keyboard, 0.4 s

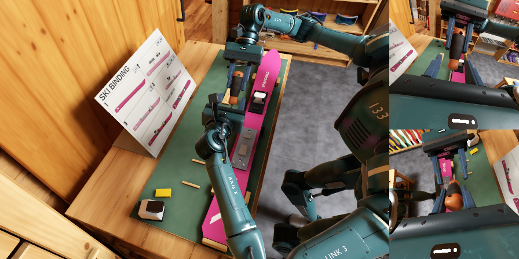R 92 500 575, -25 70 -67, -94 0 35, 33. L 76 517 531, 34 19 92, 94 1 -34, 56. Base. Camera 745, -5 77 63, 100 7 0

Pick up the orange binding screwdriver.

R> r4 x33 L> a27 f2 s68 k5 j2
